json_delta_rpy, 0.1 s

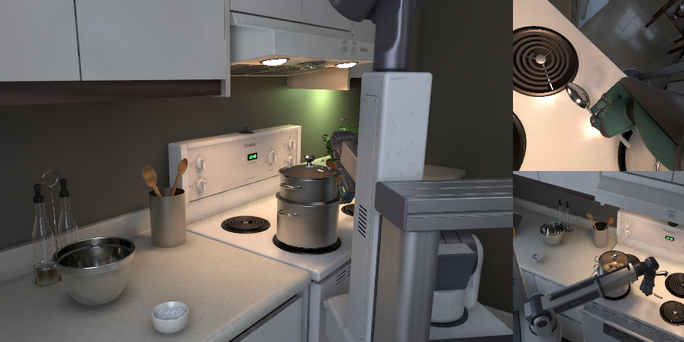R 714 5 81, 38 37 -85, -57 -63 -53, 0, tips 15 40 121, 23 55 121, 6 54 122, -8 29 65, -17 31 57. Camera -775 485 538, 97 -11 -22, -11 -99 0

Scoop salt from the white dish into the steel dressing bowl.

{"arm": {"position": {"x": 11.5, "y": 15.7, "z": 16.3}, "rotation": {"roll": 3.5, "pitch": -1.6, "yaw": -3.7}}}
